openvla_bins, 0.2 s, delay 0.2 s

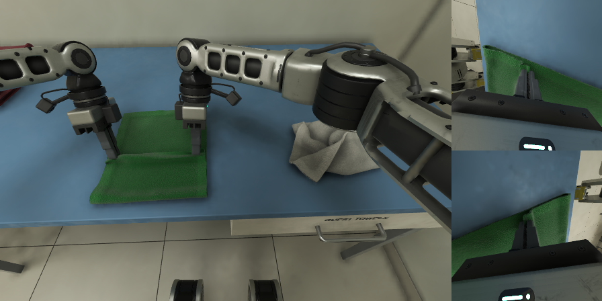R -73 -5 505, -6 88 46, 6 47 -88, 3. L -274 5 497, 11 88 47, -5 -46 88, 3. Base. Head 0 52. Camera 1223, 0 -62 -79

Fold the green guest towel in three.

128 126 129 130 128 128 12 128 127 129 130 128 128 0 128 128 128 128 128
